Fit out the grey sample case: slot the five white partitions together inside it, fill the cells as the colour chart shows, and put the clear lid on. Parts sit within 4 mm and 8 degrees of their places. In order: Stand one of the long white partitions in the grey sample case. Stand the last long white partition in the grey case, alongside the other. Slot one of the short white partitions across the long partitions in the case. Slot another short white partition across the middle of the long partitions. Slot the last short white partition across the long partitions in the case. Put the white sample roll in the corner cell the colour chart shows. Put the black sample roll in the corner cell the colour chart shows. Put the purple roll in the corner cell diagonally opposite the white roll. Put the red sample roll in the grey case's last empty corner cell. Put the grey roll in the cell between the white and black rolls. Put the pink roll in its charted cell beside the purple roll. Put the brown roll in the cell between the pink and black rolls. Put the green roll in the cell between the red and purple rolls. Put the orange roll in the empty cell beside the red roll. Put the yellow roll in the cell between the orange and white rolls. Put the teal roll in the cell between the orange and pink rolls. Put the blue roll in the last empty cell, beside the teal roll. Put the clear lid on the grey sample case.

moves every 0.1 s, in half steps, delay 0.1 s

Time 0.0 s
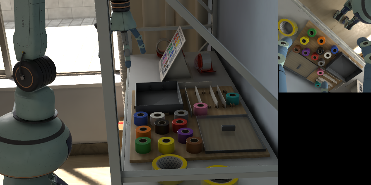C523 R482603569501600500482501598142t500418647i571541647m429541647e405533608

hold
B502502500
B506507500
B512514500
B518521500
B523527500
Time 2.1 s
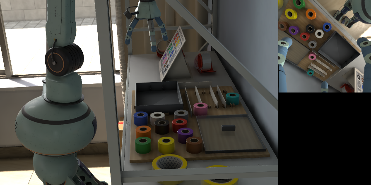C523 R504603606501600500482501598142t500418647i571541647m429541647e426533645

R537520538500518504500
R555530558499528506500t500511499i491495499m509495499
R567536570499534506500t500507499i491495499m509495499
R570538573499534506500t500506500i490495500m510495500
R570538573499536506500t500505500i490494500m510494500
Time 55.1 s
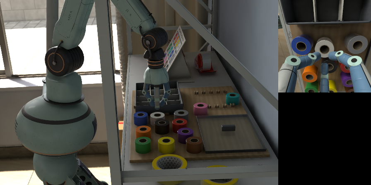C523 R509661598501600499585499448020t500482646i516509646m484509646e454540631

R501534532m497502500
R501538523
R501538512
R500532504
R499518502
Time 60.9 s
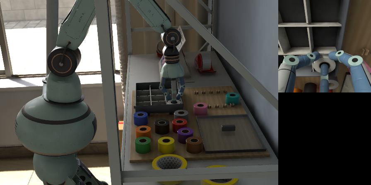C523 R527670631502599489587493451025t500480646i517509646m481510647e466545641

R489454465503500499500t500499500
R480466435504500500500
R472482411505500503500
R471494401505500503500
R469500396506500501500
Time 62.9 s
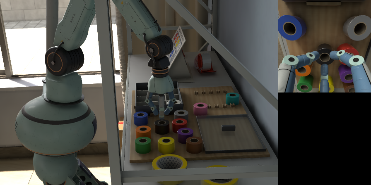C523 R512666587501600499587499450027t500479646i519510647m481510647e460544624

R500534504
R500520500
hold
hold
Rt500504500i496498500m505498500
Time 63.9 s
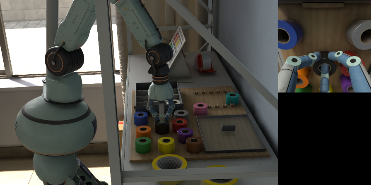C523 R513673588501600500587499450017t500483647i515508647m486508648e464546623

Rt500504497i493496496m507495496
Rt500507496i490495494m511493494
R500496500t500506497i492497496m509495495
R500476500
R500452500
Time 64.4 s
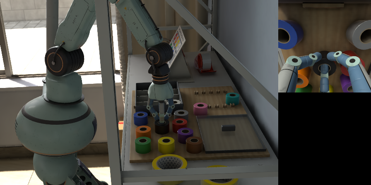C523 R512672589501600500587499450015t500484646i513507646m486508647e464546623

R499438502m510495495
R497436510
R488446535499500502500i492497496m510494495
R477460560497500501500t500506497i490496495m511493494
R470480582496500500500t500507497m512493494
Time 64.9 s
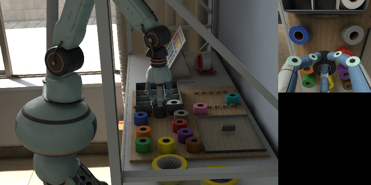C523 R511657593501600499587499450015t500484646i513507646m486508647e454541629

R466494595
R465500597497500501500m513493493
R462500598497500501500
R462500598497500501500
R466504590
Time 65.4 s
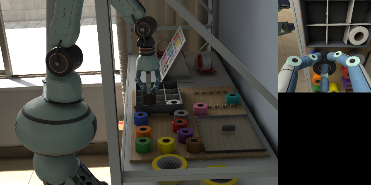C523 R501655619501600495587496450015t500485646i513507646m486508647e440535640

R477520565500500500500
R488532536
R497524514
hold
R500500500
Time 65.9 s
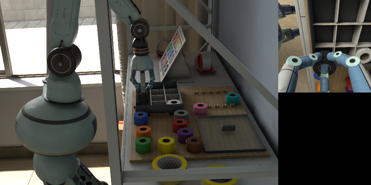C523 R497660631501600494587496450015t500485646i513507646m486508647e437535642

hold
R500500500
R500506500499500502500i490497496
R500512500497500501500
R497516496
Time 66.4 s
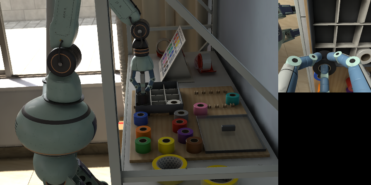C523 R497661631500600494587497450015t500485646i513507646m486508647e438535642

R494518494
R495518497
R498520499
R502522501
R502524501
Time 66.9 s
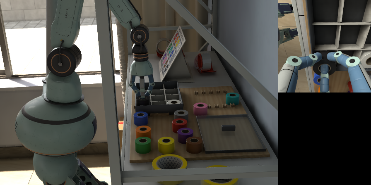C523 R496666630501600493587496450015t500485646i513507646m486508647e442536642

R502520501
R499516502
hold
R500502500
hold
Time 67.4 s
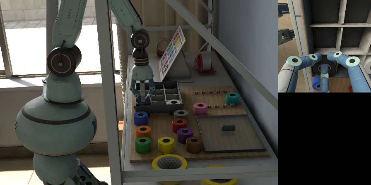C523 R496670631501600493587496450015t500485646i513507646m486508647e446537641

hold
Rt500505498i492498497m510495495
Rt500502499i497499499m503498498
Rt500499500i501501500m499501500
Rt500497500i503502500m497502500
Rt500495500i505503500m497502500
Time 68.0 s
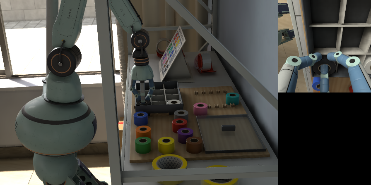C523 R496670631501600493587496450017t500484646i513507646m484509647e446537641

hold
Rt500498500
hold
R500496500
R500478500
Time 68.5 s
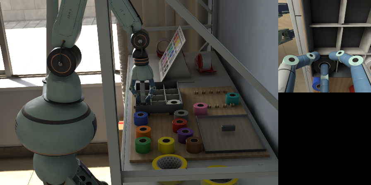C523 R496670631501600493587496450025t500480646i517510646m482510647e446537641

R502458496i501501500m499501499
R511452479500496500500t500499500
R524458458500492500500
R536476436502488501500
R545492420503486504500
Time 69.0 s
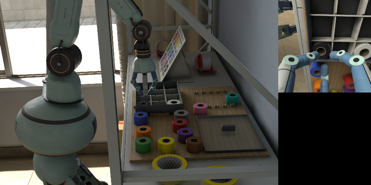C523 R500660624501600493589496454027t500479646i518511646m481511646e440535641

R548500410501486503500t500499501
R548500410502484501500
R547500412503484499500
R547502412501484498500
R548502410500484500500
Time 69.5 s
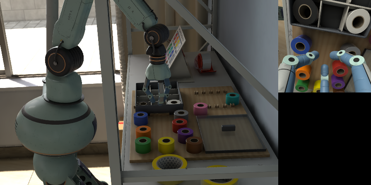C523 R512660601500600497594499467028t500478647i518511646m481511646e453539633

R549500411500484500500
R548500413500484500500
R547502412500484500500
R546502413503484499500
R544502417503486499500
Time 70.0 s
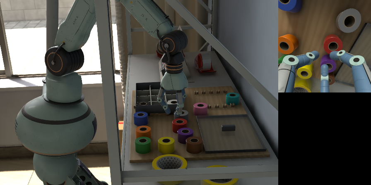C523 R525660576500600499598500482028t500478647i518511646m481511646e465548620

R536506433501488498500
R525510452498492499500
R512508477498496499500
hold
R500500500
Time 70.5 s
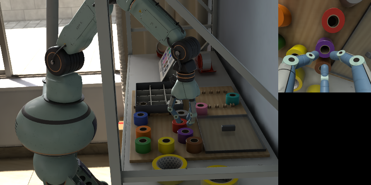C523 R532661563500600500599500490028t500478647i518511646m481511646e473556610

hold
R503502499
R515514501
R526528502
R526536502
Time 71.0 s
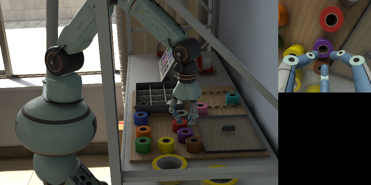C523 R534663563500600499599499490028t500478647i518511646m481511646e474557610

R517536502
R509534500
R503532499
R500520500
hold
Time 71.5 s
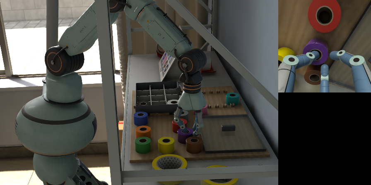C523 R538672563500600499599500490028t500478647i518511646m481511646e479562608

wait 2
Rt500506500i497498501m504498501
hold
Rt500506500i496498500m504498500
Rt500506500i495497500m505497500
Rt500501500i495497500m505497500
